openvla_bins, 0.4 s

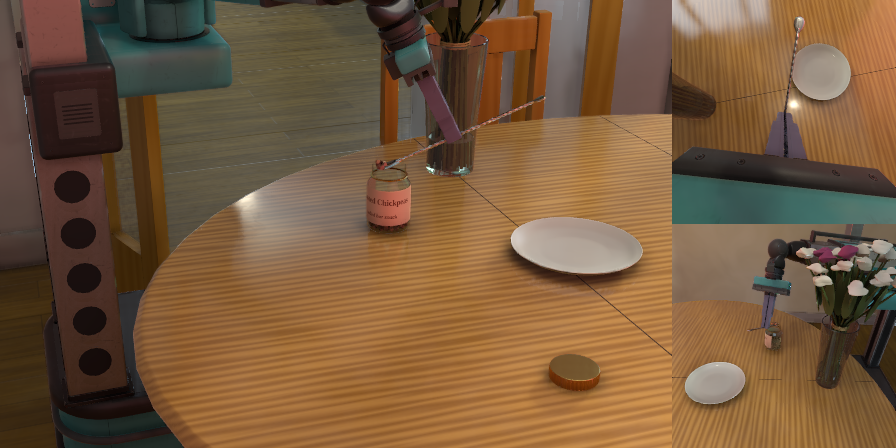R 184 -146 1555, 45 81 38, -3 44 -90, 3. Camera 686, -1 -91 -42

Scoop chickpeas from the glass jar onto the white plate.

116 107 126 125 138 72 0
